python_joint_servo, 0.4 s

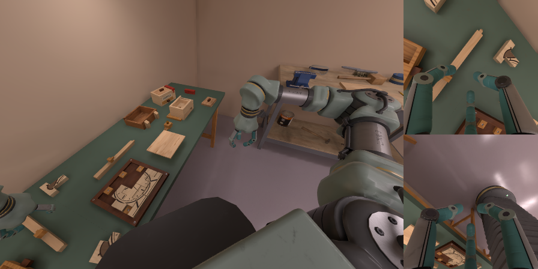R joints 94 68 -91 119 -124 111 37, 405 -346 171, 0 0 -100, -93 37 0, 39, tips 0 -25 146, 20 11 147, -30 17 147. L joints 77 73 -91 119 -154 98 46, 452 445 93, 29 28 -91, 85 37 38, 46, tips 0 14 147, 35 -20 147, -34 -20 147. Torso joints 349. Base. Camera 100 -32 607, 66 -28 -70, -39 -92 0
right.servo_j([1.632, 1.188, -1.594, 2.085, -2.164, 1.933, 0.650])
right.gripper.move(0.039)
right.move_thumb(0.000, -0.025, 0.146)
right.move_index(0.020, 0.011, 0.147)
right.move_middle(-0.030, 0.017, 0.147)
left.servo_j([1.348, 1.276, -1.587, 2.077, -2.685, 1.708, 0.801])
left.gripper.move(0.046)
left.move_thumb(0.000, 0.014, 0.147)
left.move_index(0.035, -0.020, 0.147)
left.move_middle(-0.034, -0.020, 0.147)
torso.move(0.349)
base.move(0.000, 0.000, 0.000)

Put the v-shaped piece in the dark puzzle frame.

right.servo_j([1.633, 1.188, -1.594, 2.085, -2.164, 1.934, 0.650])
right.gripper.move(0.038)
right.move_index(0.019, 0.012, 0.148)
right.move_middle(-0.030, 0.018, 0.147)
left.servo_j([1.321, 1.310, -1.506, 1.849, -2.555, 1.765, 1.159])
left.move_index(0.034, -0.020, 0.147)
